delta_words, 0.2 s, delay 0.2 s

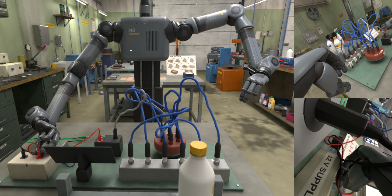R -389 378 628, -1 29 -96, 100 -6 -3, 3, tips 15 36 123, 24 55 124, 6 57 124, -13 42 60. L 429 250 834, -40 90 -14, 51 35 79, 24, tips 16 -27 124, 25 -67 125, 6 -67 125, -13 -41 66. Base. Camera 473, 0 28 96, 100 1 0

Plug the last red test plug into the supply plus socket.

R left 1 near 2 tipaway 0 close 3t503506498i500498499m500497499r500500500 L left 1 near 2 tipaway 0 close 1t500500500i500500500m500501500r500500499 B500500500
